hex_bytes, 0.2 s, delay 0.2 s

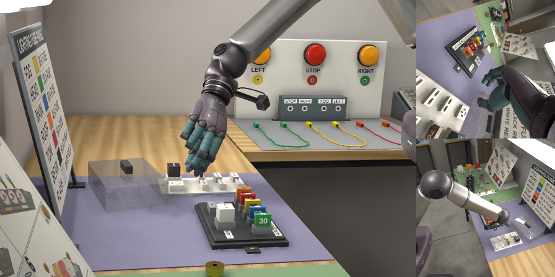R -20 305 1065, -48 87 -9, 17 0 -98, 37, tips 15 21 124, 24 73 125, 7 73 125, -10 40 66, -21 39 60. Camera 1231, 1 23 97, 100 -3 0

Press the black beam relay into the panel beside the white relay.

7CA65984D8008008009DE800800800800800800800800800800800800800800800
